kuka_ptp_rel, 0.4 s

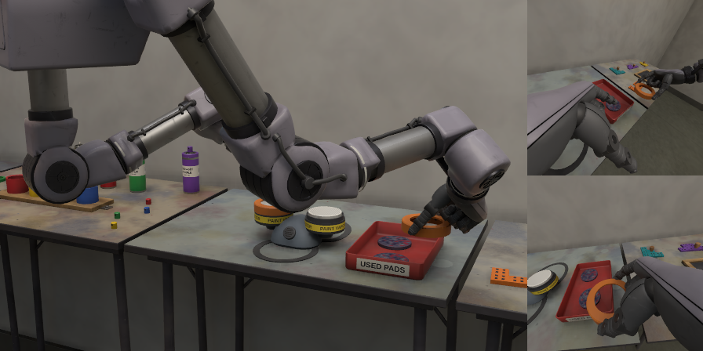R joints 29 -7 70 34 -71 -2, 604 -59 117, -22 59 -78, 96 26 -7, 52, tips 14 3 125, 25 95 126, 5 45 63, -12 43 56, -28 40 51. L joints -7 -1 121 34 -72 24, 441 121 162, 0 -74 -67, -99 -7 8, 68, tips 15 10 124, 26 -101 126, 5 -43 74, -11 -40 66, -27 -38 60. Torso joints 531. Base. Camera -221 -927 499, 48 84 -24, 87 -49 -1

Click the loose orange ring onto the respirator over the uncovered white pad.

R: GRIP(36.6)
L: PTP_REL {A1 -0.02, A2 -0.07, A3 0.01, A4 -0.04, A5 -0.01, A6 -0.03}
SET_base({forward 0.0, left 0.0, turn_left 7.99})
